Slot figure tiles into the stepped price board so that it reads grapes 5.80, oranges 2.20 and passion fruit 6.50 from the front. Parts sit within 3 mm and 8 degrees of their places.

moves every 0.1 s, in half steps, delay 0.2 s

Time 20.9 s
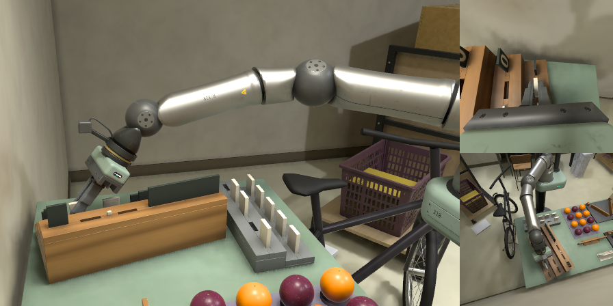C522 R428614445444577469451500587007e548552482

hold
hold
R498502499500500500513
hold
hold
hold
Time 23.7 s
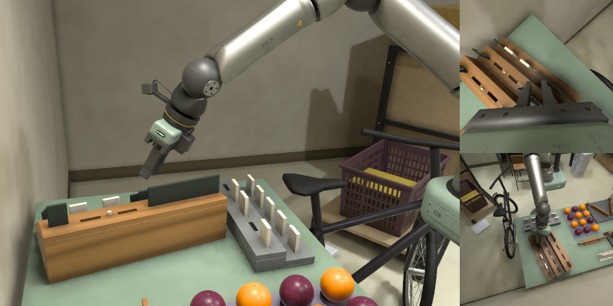C522 R464597458454589505533512593020e566502478

R550490513496534489500
R552492515496534489500
R550494513496534489500
R549494512496534489500
R549496512496534489500
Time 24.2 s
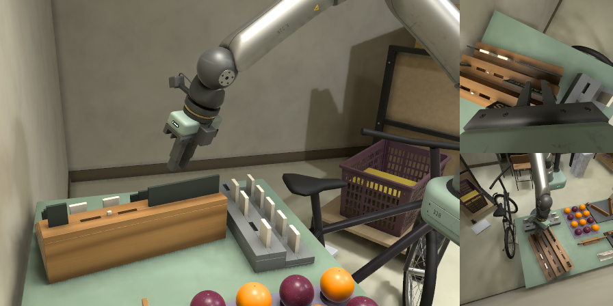C522 R479595463467593515564511576020e572493474

R549496512495534486500
R546498513495534486500
R544500511496536489500
R550500511497534490500
R554502511497530490500
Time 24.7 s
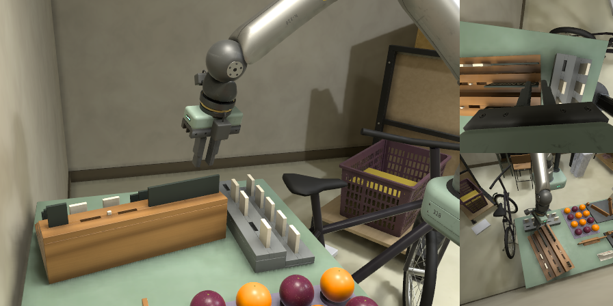C522 R492594466483597519586505550020e576489472

R560512513496522492500
R560520513498512496500
R543526510
R518528503
R504520501
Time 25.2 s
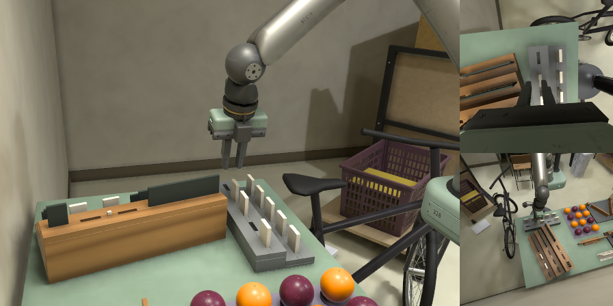C522 R507597470493598519595501531020e581484471

hold
hold
hold
R499510502
R500524500
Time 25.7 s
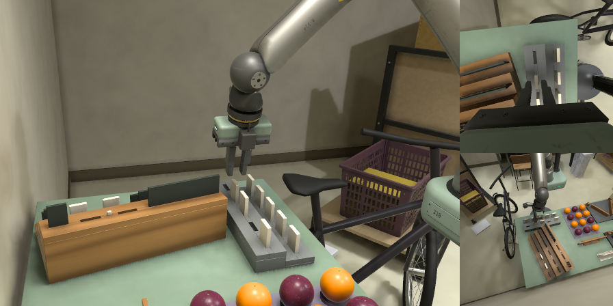C522 R509600470493598519595500531020e581485472

R500534500
R500538500
R500532500
R500522500
R500512500
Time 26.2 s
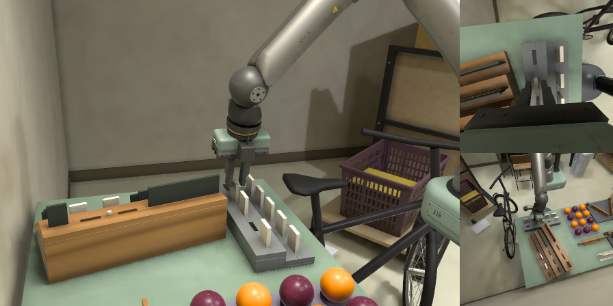C522 R509608470493598519595500531020e577488472

hold
hold
hold
R500500500500500500480
hold
hold
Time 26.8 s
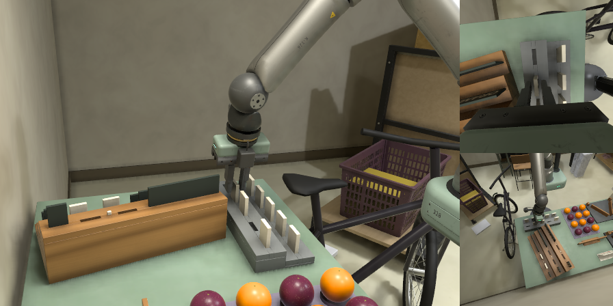C522 R509610470493598519595500531020e576489472

hold
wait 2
R500480500
R498458499
R491444498500492500500
R481442498500482500500
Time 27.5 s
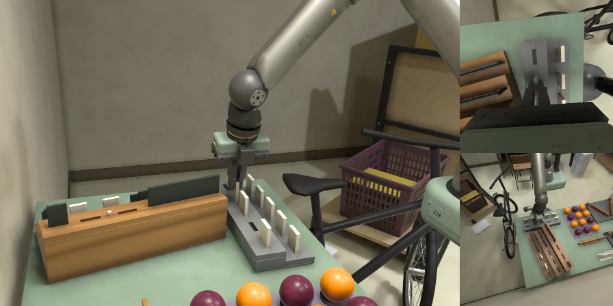C522 R509607470493598519595500531007e577488472

R474452498500474500500
R472466496500468500500
R468474496500466500500
R465478496500464500500
R462482494500464500500
